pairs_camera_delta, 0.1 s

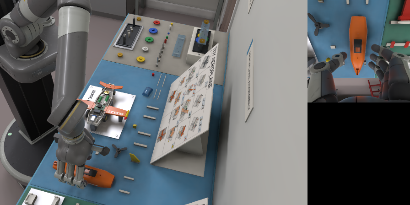R -235 209 907, -7 66 75, -29 70 -65, 68, tips 0 -47 176, 30 44 178, 0 44 178, -30 44 178. Base. Camera 887, 7 -66 -75

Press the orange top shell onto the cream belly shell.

position x=-1 y=+3 z=+5 rotation rx=+0.1 ry=-0.5 rz=-0.6 grip=+1 thumb thumb_x=+0 thumb_y=+1 thumb_z=+0 index index_x=+0 index_y=+0 index_z=+0 middle middle_x=+0 middle_y=+1 middle_z=+0 ring ring_x=+0 ring_y=+0 ring_z=+0
